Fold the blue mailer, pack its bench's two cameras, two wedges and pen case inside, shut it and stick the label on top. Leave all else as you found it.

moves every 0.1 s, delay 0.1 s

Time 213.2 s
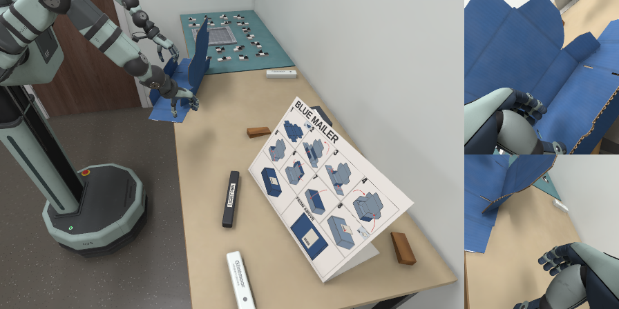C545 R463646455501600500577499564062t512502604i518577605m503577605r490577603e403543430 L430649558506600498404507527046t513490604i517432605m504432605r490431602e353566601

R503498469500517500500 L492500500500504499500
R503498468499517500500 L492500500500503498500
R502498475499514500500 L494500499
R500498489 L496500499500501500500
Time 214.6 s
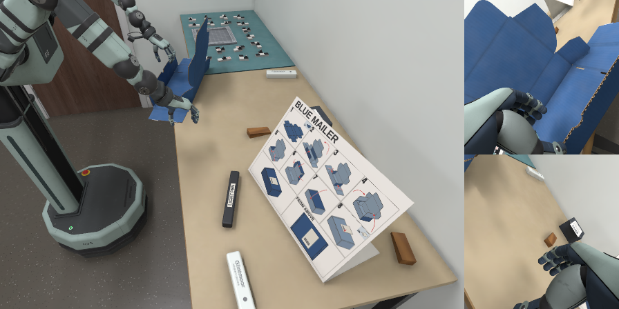C545 R464645442500600500590500543062t512502604i518577605m503577605r490577603e401540426 L427649558508600498406508532046t513490604i517432605m504432605r490431602e349568603

L499515499
L498532498500499500500
L498538498
L498534498500499499500
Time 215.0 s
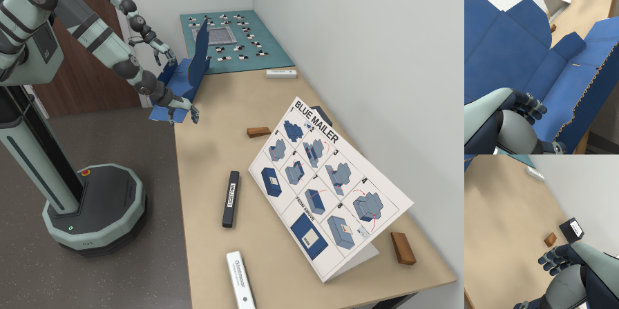C545 R464645442500600500590500543062t512502604i518577605m503577605r490577603e401540426 L426656557508600498405508531046t513490604i517432605m504432605r490431602e352570602

L498521499
hold
hold
Lt500498500i500502500m500502500r500502500
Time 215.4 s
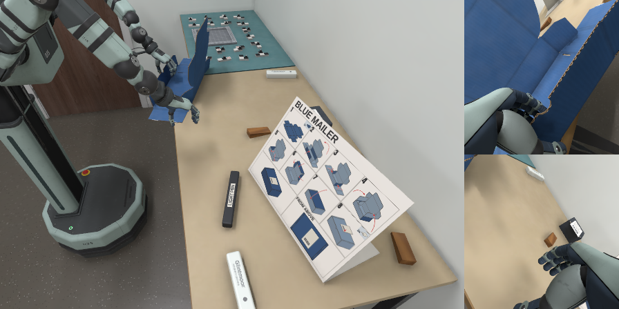C545 R464645442500600500590500543062t512502604i518577605m503577605r490577603e401540426 L426666557508600498405509530046t513490604i517432605m504432605r490431602e355575602

Lt500495500i500505500m500505500r500505500
hold
Lt500495500i500505500m500505500r500505500
Lt500496500i500505500m500505500r500505500
